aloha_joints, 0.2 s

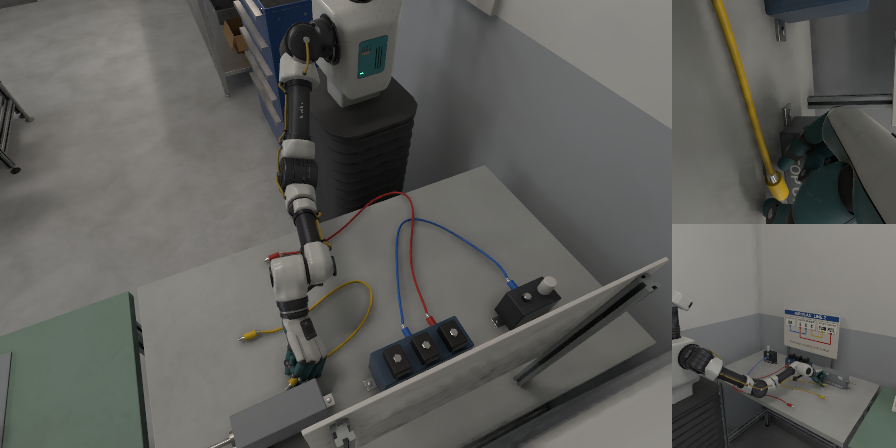R joints 45 23 58 13 -46 -48, 682 -503 873, 30 -57 -76, 91 40 6, 16, tips 13 25 124, 15 69 125, 7 43 74, -10 40 66, -22 40 59. Torso joints 317. Base. Camera 930 -506 1700, -55 24 -80, 44 90 -3
[0.778, 0.395, 1.004, 0.232, -0.796, -0.830, 0.16, 0.013, 0.025, 0.124, 0.015, 0.069, 0.125, 0.007, 0.043, 0.074, -0.010, 0.040, 0.066, -0.022, 0.040, 0.059, 0.317, 0.000, 0.000, 0.000]

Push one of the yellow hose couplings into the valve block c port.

[0.780, 0.394, 0.985, 0.236, -0.782, -0.835, 0.17, 0.015, 0.025, 0.124, 0.015, 0.069, 0.125, 0.007, 0.043, 0.073, -0.010, 0.041, 0.066, -0.021, 0.040, 0.059, 0.317, 0.000, 0.000, 0.000]
